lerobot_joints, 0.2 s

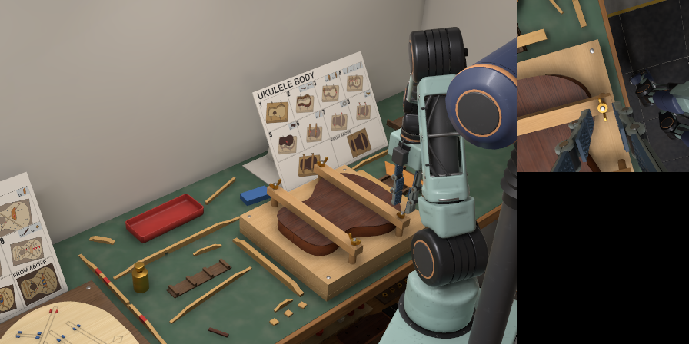R joints 42 21 -24 118 13 43 39, 220 -369 111, 0 0 -100, -92 39 -1, 32. Torso joints 427. Base. Camera -154 1111 1216, 38 -73 -57, -88 -47 1
{"j1.pos": 41.9, "j2.pos": 21.4, "j3.pos": -24.2, "j4.pos": 118.2, "j5.pos": 13.0, "j6.pos": 42.6, "j7.pos": 38.5, "grip.pos": 23, "t1.pos": 427.4, "forward.pos": 0.0, "left.pos": 0.0, "turn_left.pos": 0.0}

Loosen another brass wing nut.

{"j1.pos": 42.7, "j2.pos": 23.4, "j3.pos": -23.5, "j4.pos": 118.6, "j5.pos": 14.3, "j6.pos": 40.4, "j7.pos": 37.5, "grip.pos": 23, "t1.pos": 427.4, "forward.pos": -0.2, "left.pos": -0.1, "turn_left.pos": 0.0}
